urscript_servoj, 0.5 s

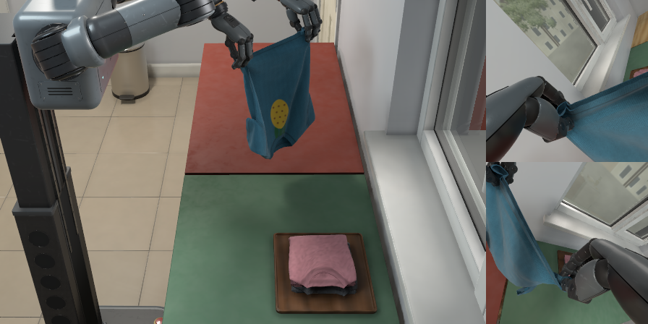R joints 111 14 -89 101 83 -95 139, 447 165 430, -4 2 -100, 86 -51 -5, 0, tips 16 46 120, 24 58 125, 6 59 124, -13 53 121. L joints 27 70 -16 99 98 -49 -30, 643 311 433, 27 -21 -94, -66 66 -34, 0, tips 17 -43 121, 24 -56 124, 6 -55 123, -13 -51 121. Torso joints 918. Base. Camera 507 -1435 1224, -3 81 -58, 100 2 -1
servoj([1.9308, 0.2460, -1.5579, 1.7675, 1.4410, -1.6514, 2.4190]) # right
rq_move(255) # right
set_thumb([0.016, 0.046, 0.120]) # right
set_index([0.024, 0.058, 0.125]) # right
set_middle([0.006, 0.059, 0.124]) # right
set_ring([-0.013, 0.053, 0.121]) # right
servoj([0.4654, 1.2282, -0.2828, 1.7287, 1.7136, -0.8577, -0.5151]) # left
rq_move(255) # left
set_thumb([0.017, -0.043, 0.121]) # left
set_index([0.024, -0.056, 0.124]) # left
set_middle([0.006, -0.055, 0.123]) # left
set_ring([-0.013, -0.051, 0.121]) # left
set_torso([0.918])
set_base([0.000, 0.000, 0.0000])

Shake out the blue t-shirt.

servoj([1.8850, 0.0655, -1.4398, 1.5283, 1.6027, -1.6390, 2.5357]) # right
set_thumb([0.020, 0.063, 0.112]) # right
set_index([0.023, 0.043, 0.119]) # right
set_middle([0.006, 0.053, 0.121]) # right
servoj([0.4851, 1.2153, -0.2817, 1.6868, 1.7556, -0.9524, -0.7069]) # left
set_thumb([0.020, -0.063, 0.112]) # left
set_index([0.023, -0.042, 0.118]) # left
set_middle([0.006, -0.050, 0.121]) # left
set_base([0.000, 0.000, -0.0002])
